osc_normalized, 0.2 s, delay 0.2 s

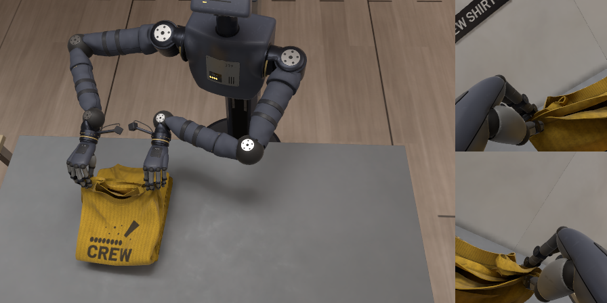R 618 -317 998, 60 16 -79, 79 3 61, 1, tips 9 35 123, 22 48 125, 10 54 129, -13 48 122, -28 49 109. L 564 -113 999, 62 6 -78, -76 -20 -62, 1, tips 18 -36 125, 21 -53 127, 5 -52 127, -13 -47 122, -28 -49 109. Base. Camera 962 337 2179, -44 -18 -88, -31 95 -4

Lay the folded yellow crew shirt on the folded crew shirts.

[-0.060, -0.013, -0.046, -0.002, -0.029, 0.000, 1.00, 0.000, 0.000, 0.000, 0.000, 0.000, 0.000, 0.000, 0.000, 0.000, 0.000, 0.000, 0.000, 0.000, 0.000, 0.000, -0.059, -0.014, -0.048, 0.010, -0.023, 0.000, 1.00, 0.000, 0.000, 0.000, 0.000, 0.000, 0.000, 0.000, 0.000, 0.000, 0.000, 0.000, 0.000, 0.000, 0.000, 0.000, 0.000, 0.000, 0.000]
